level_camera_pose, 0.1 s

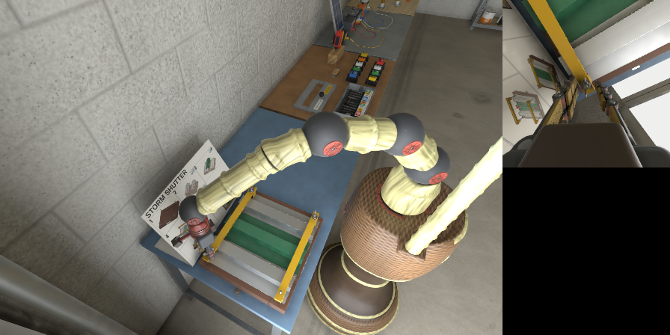R -182 928 418, 0 100 0, 58 0 -82, 40. Base. Camera 1834, -2 75 66, 100 3 0
R455732355500600500558500418040 B500500500

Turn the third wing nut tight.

R455732355500600500580500440058
